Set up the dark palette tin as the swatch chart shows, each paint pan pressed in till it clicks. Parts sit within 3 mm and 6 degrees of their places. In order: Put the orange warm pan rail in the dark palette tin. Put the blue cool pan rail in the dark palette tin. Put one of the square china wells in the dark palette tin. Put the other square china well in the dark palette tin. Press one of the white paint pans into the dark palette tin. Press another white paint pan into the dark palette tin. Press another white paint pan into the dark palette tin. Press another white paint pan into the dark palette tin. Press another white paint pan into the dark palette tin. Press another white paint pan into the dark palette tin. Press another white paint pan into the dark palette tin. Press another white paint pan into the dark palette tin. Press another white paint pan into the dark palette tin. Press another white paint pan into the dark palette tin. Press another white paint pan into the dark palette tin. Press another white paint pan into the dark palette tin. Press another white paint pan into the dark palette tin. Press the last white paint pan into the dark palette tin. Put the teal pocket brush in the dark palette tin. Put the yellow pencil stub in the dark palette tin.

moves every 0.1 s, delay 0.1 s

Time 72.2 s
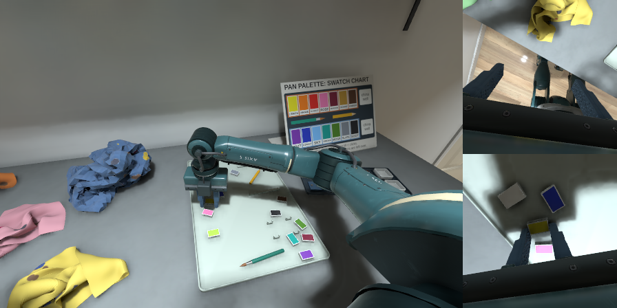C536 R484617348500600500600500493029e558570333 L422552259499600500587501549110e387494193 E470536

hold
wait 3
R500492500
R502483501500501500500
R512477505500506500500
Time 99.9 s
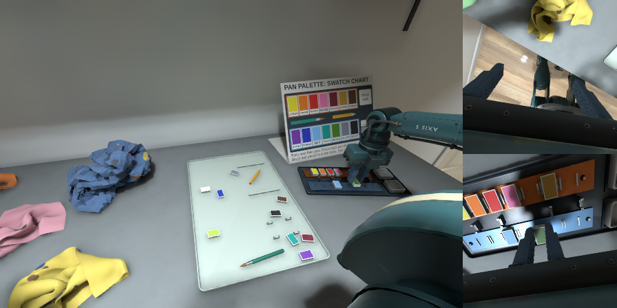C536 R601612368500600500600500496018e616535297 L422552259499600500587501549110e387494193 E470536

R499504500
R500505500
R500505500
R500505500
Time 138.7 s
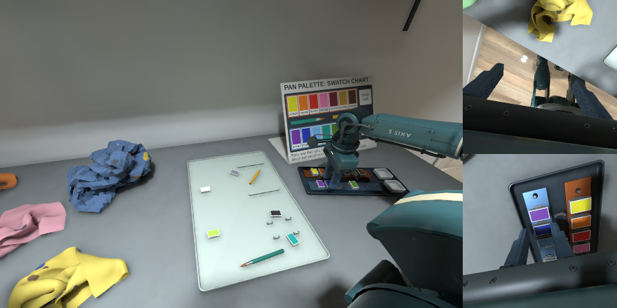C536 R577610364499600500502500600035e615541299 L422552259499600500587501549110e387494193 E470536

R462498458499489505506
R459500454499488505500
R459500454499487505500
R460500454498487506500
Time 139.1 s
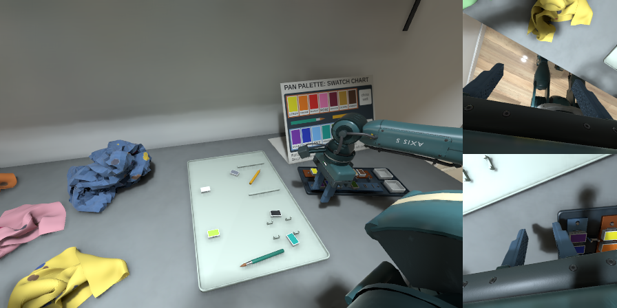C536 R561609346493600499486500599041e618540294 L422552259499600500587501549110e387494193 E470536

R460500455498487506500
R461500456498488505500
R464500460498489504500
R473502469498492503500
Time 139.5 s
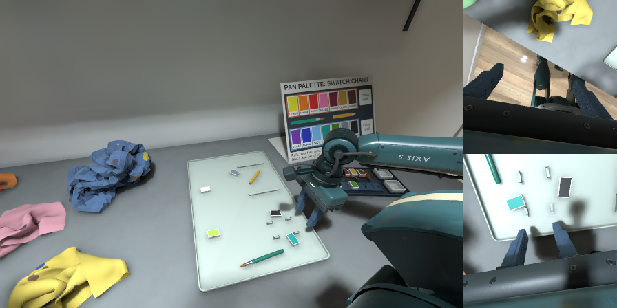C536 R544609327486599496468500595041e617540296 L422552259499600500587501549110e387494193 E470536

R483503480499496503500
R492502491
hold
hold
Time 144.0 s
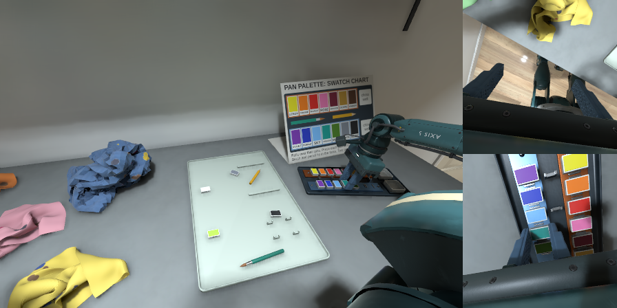C536 R594615367482598501504500600029e617540295 L422552259499600500587501549110e387494193 E470536

R500505500
R500507500
R500510500
R500512500
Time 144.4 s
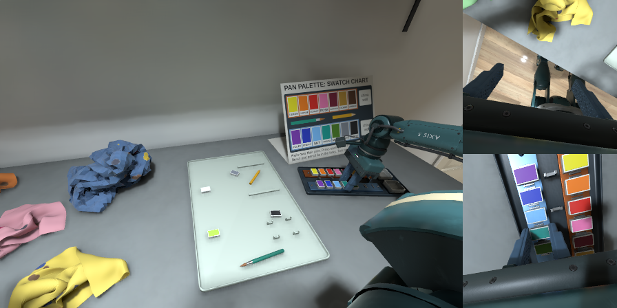C535 R594616368482598501504499600029e617540296 L422552259499600500587501549110e387494193 E470536

R500500500
hold
hold
hold
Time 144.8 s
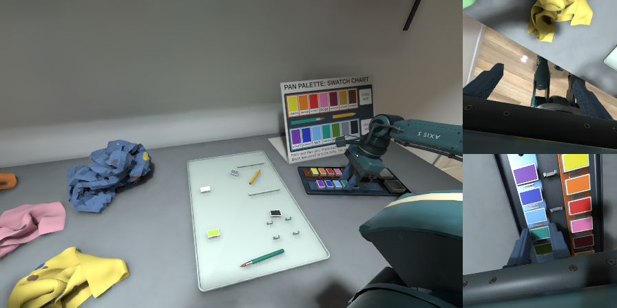C536 R594615367482598501504500600029e617540295 L422552259499600500587501549110e387494193 E470536

hold
hold
R500500500500500500510
R500500500500500500506
hold
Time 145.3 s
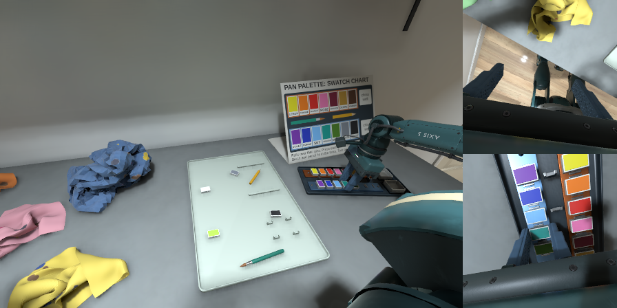C536 R594616367482598501504500600039e617540296 L422552259499600500587501549110e387494193 E470536

hold
R500496500
R500488500
R492484502500498499500
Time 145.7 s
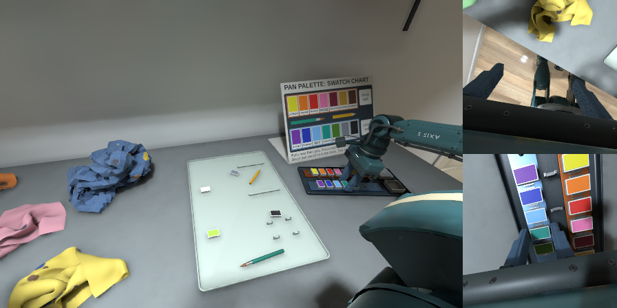C536 R594614367482598501504500600035e617540295 L422552259499600500587501549110e387494193 E470536

R477485504500495499500
R462491508500489498500
R450496510500483497500
R443499512500479497506
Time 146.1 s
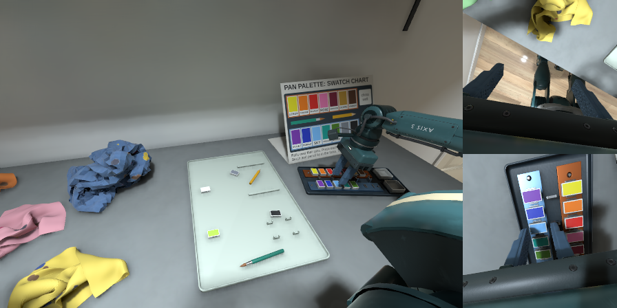C536 R582609370485599499493500600035e614542302 L422552259499600500587501549110e387494193 E470536

R441500512500478497500
R441500513501477497500
R442500513502476497500
R442500513502475497500e464504534
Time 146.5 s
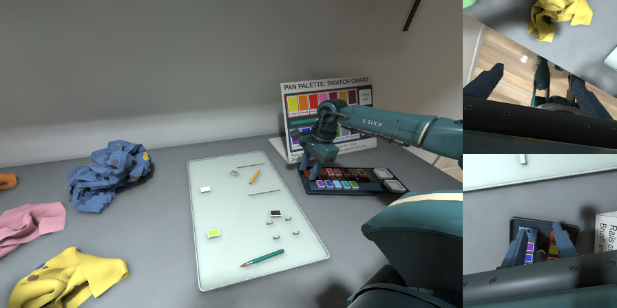C536 R557609375490599495460500592041e601546317 L422552259499600500587501549110e387494193 E470536

R441500512502475497500
R441500513503475497500
R441501513503476497500
R442500513503478498500
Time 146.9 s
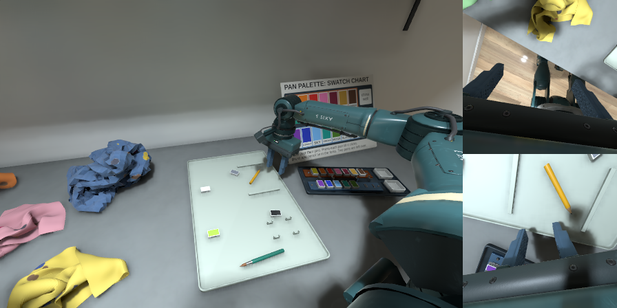C536 R532609381497600496429500571041e583547330 L422551259499600500587501549110e387494193 E470536

R443500513503480499500
R452501511502483499500
R464503508502488499500
R479503505502493500500
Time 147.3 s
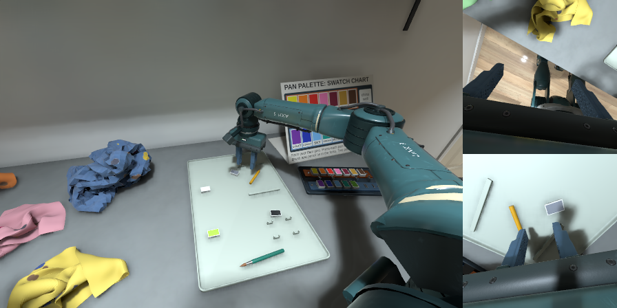C536 R509609386500600499412501548041e564548337 L422552259499600500587501549110e387494193 E470536

R492502502501497500500
hold
hold
hold
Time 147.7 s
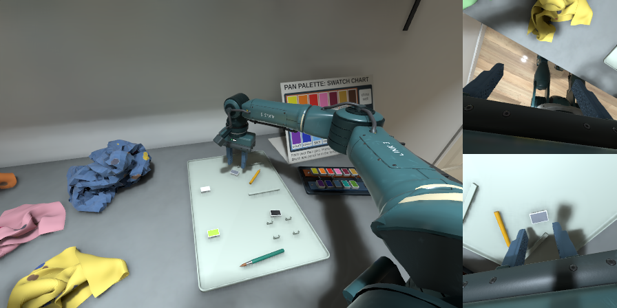C536 R506610387500600500410500545041e562548337 L422552259499600500587501549110e387494193 E470536

R500500500
R500501500
R498509499
R497516498
R498518499
R500514500
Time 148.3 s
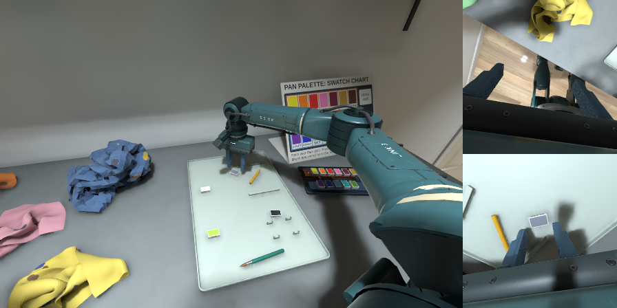C536 R505614386500600500411500545041e561551337 L422552259499600500587501549110e387494193 E470536

R500509500
hold
hold
R500499500500500500478
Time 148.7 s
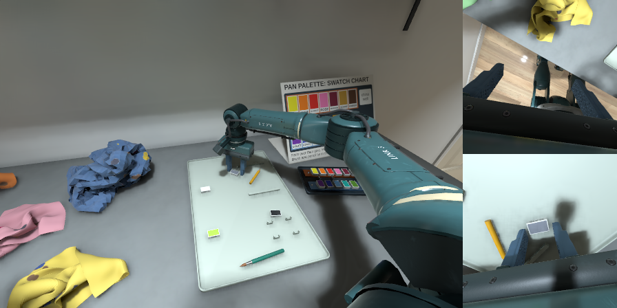C536 R505617386500600500411500545041e561552337 L422552259499600500587501549110e387494193 E470536

hold
hold
hold
hold
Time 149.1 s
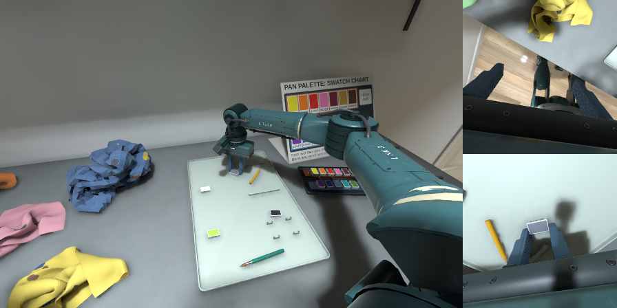C536 R505617386500600500411500545029e561552337 L422552259499600500587501549110e387494193 E470536

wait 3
R500492500
R502483499
R512477498500503500500
R526477495500507500500
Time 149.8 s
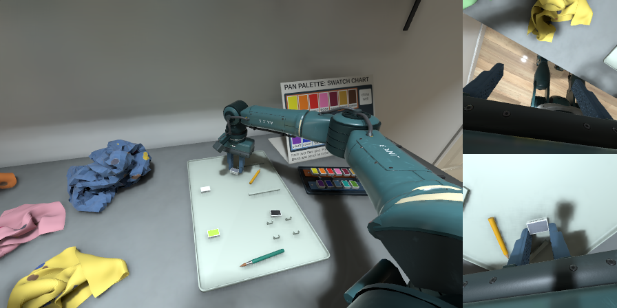C536 R506613386500600500411500545029e564549337 L422552259499600500587501549110e387494193 E470536

R544485492500512500500
R558494490499516500500
R564500489499519500500
R564500488499520500500
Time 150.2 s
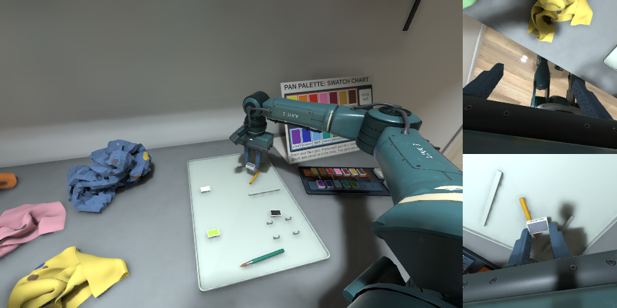C536 R526607383500600500421500561029e584547330 L422552259499600500587501549110e387494193 E470536

R564500488500521500500
R564500488500521500500
R563500488499521500500
R563500489499522500500
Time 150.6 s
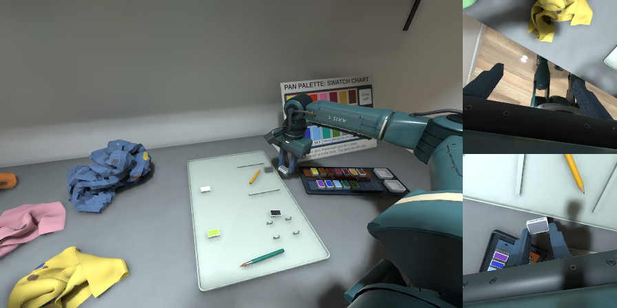C536 R553607377500600500444500583029e602545316 L422552259499600500587501549110e387494193 E470536

R564500489500522500500
R564500488500521499500
R563500489500520499500
R564501489500520500500
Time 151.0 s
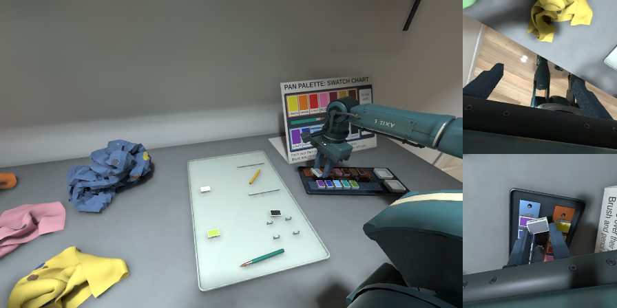C536 R581607372500600500473500596029e613542303 L422552259499600500587501549110e387494193 E470536

R563502489500518500500
R558503489500516499500
R542510492500513499500
R525515496500509500500
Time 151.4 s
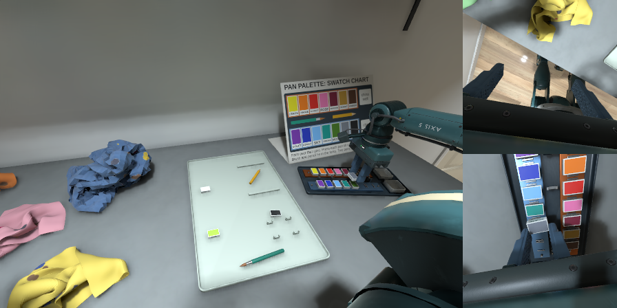C536 R606608367500600500499500600029e618539294 L422552259499600500587501549110e387494193 E470536

R511512499
R503504500
hold
hold
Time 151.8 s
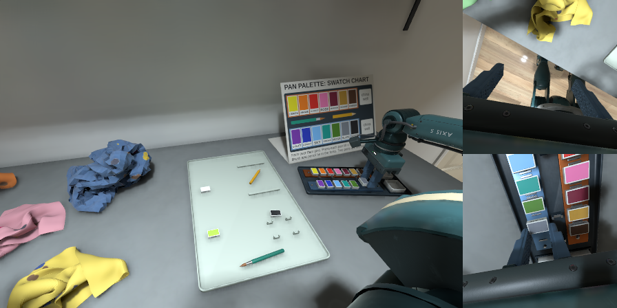C536 R611612367500600500504500600029e618539294 L422552259499600500587501549110e387494193 E470536

hold
hold
R500502500500501500500
R500504500
R500506500
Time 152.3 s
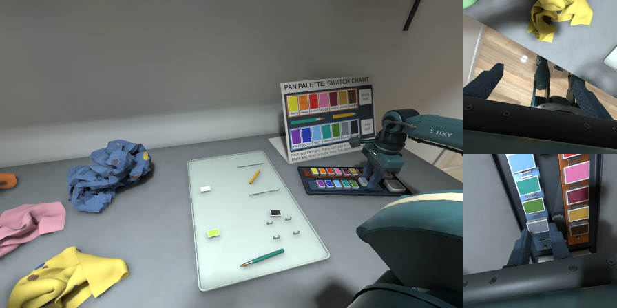C536 R611613367500600500505500600029e618539294 L422552259499600500587501549110e387494193 E470536

R500506500
R500505500
R500505500
R500505500
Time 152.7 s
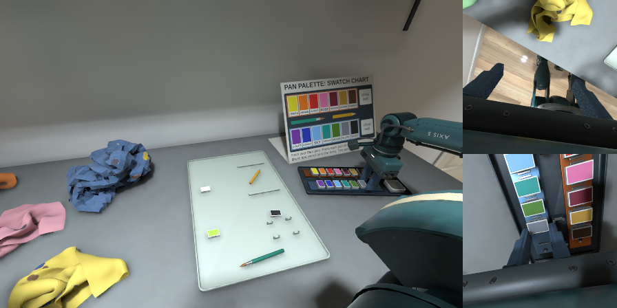C536 R611615367500600500505500600029e617539294 L422552259499600500587501549110e387494193 E470536

R500505500
R500507500
R500509500
R500511500
